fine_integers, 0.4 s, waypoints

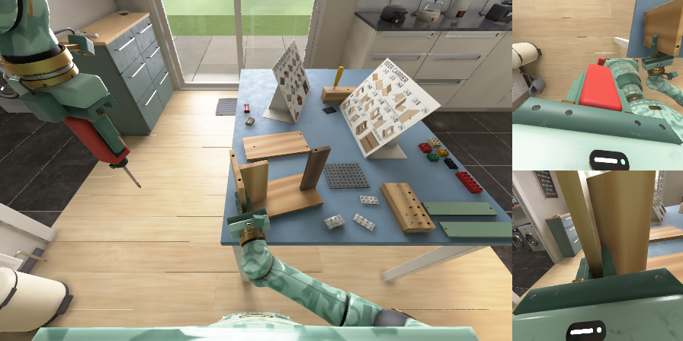R 455 46 120, 97 26 1, 26 -96 3, 15. L 401 283 388, 1 2 -100, -24 -97 -2, 42. Base. Head 0 50. Camera 130 0 630, 64 0 -77, 0 -100 0
45496,4599,12008,-20753,-3075,-21093,1480,40088,28279,38812,-31011,3703,-111,4177,0,0,0,-14,8737

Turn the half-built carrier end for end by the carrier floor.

45373,4528,11811,-20716,-3230,-21245,0,40069,28265,38924,-31010,3701,-114,3182,0,11,-1,-20,8737
